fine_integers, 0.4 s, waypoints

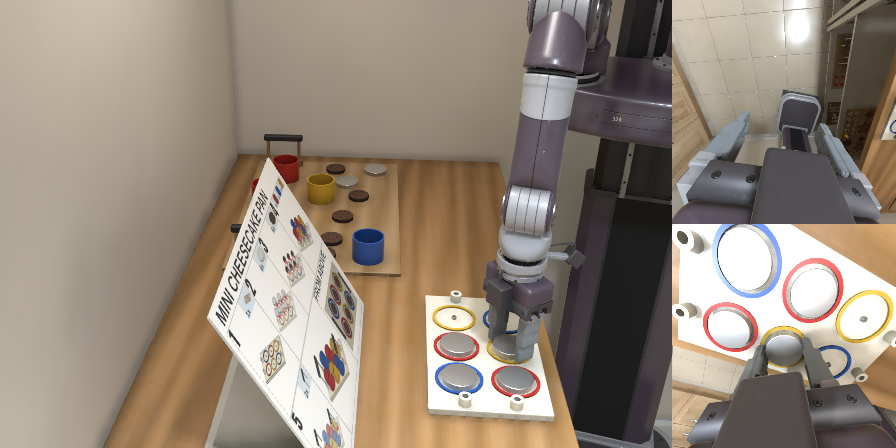R 459 -200 889, -1 0 -100, -67 -74 0, 50. L 442 213 1093, 0 0 -100, 0 -100 0, 94. Base. Camera 1437 -150 1594, -84 -28 -47, -32 95 0
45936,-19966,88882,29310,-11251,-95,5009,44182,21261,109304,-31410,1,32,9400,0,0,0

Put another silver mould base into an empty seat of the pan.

45944,-19900,88696,29310,-11248,-68,4416,44156,21279,109308,-31409,1,17,9400,-12,6,-1
